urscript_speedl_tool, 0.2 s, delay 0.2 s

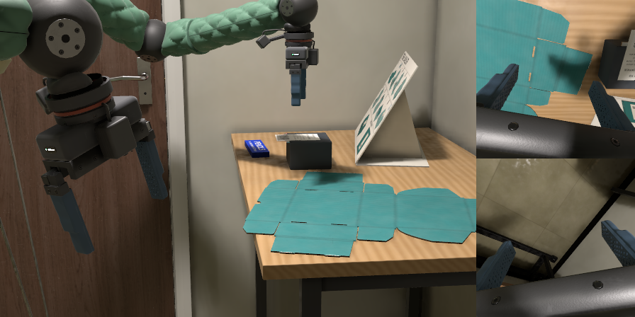R -134 244 721, 23 96 14, 58 -25 78, 110. L 139 257 1591, 0 100 0, 21 0 98, 90. Base. Camera 471, 0 25 97, 100 2 0

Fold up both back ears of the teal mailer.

speedl(in_tool([0.042, 0.148, 0.120, -0.09, 0.05, -0.15]), a=5) # right
rq_move(0) # right
speedl(in_tool([-0.002, 0.002, 0.002, 0.00, 0.00, 0.00]), a=5) # left
rq_move(47) # left
set_base([0.000, 0.000, 0.00])
